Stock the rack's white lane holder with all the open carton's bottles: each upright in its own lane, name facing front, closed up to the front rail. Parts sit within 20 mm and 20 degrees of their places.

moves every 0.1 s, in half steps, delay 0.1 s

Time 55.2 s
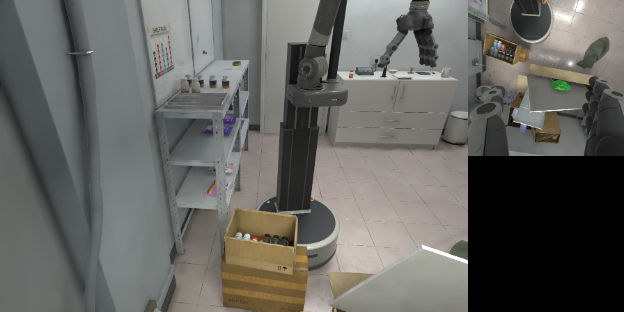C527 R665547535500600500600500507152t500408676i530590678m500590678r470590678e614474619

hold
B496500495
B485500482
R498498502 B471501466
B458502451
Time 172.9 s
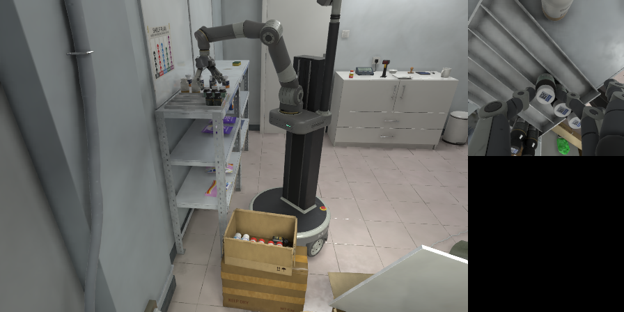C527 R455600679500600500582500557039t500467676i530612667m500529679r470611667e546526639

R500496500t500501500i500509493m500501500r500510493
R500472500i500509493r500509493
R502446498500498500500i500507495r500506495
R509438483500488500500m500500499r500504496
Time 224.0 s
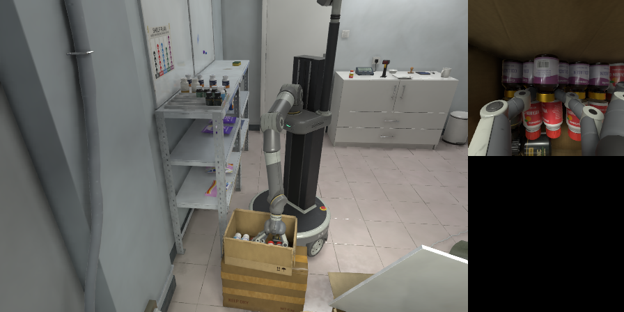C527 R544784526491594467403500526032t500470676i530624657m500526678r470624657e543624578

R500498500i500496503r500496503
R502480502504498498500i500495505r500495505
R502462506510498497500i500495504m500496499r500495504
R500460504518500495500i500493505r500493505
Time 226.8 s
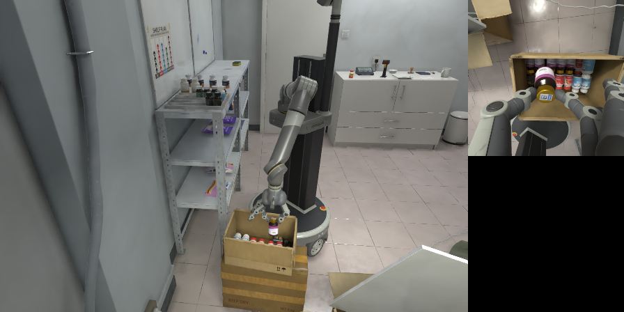C527 R541725522501600499404501529030t500472676i530610668m500525678r470610668e578582574

R470404552493532487500t500508498i500492505r500492505
R467390560493536485500i500492505r500493504
R465386563495538486500i500492504r500493504
R465386563497538484500r500493503
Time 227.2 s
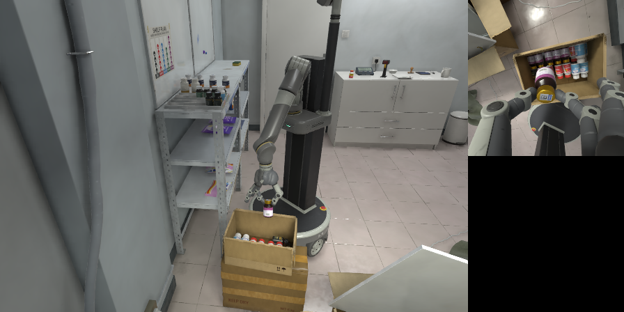C527 R535704534509599492415512552029t500472676i530601674m500525678r470601673e571562584

R467388562497538484500
R469388562499538486500i500497501
R469388564501538490500
R471388564502536494500
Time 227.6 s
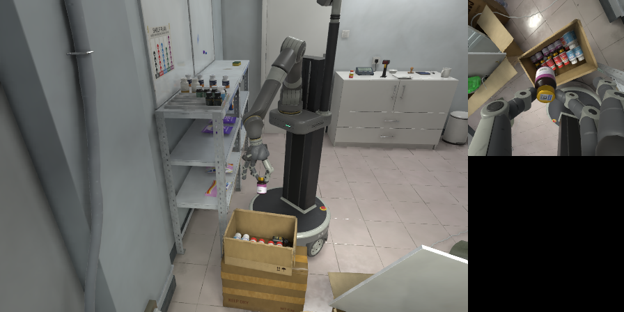C527 R528679547516598485435522573029t500472676i530596676m500525678r470595676e567542601

R473386564504536496500
R475386564504538498500e531442585
R475386564504538500500
R475388562502538500500
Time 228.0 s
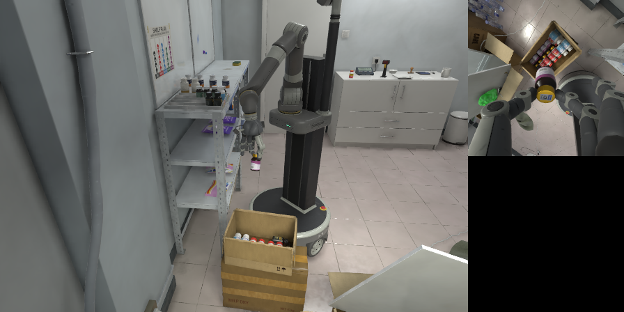C527 R522654561513597482459522589029t500472676i530595676m500525678r470595676e573527620

R473388564502538498500
R473388564502538496500
R473386564500538496500
R473386564500538496500
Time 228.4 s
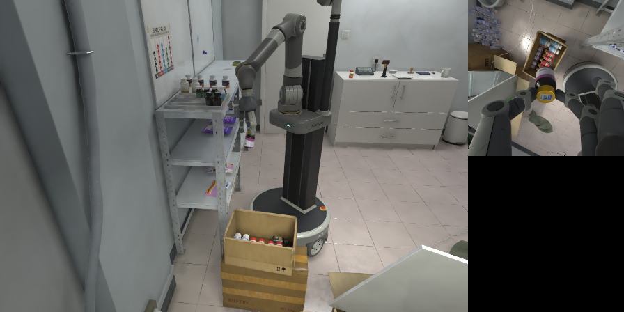C527 R517630575508597478487523597029t500472676i530595676m500525678r470595676e575518646

R469388566500538496500
R461390565500538494500
R455392565499538492500
R449398566499536490500e500506552
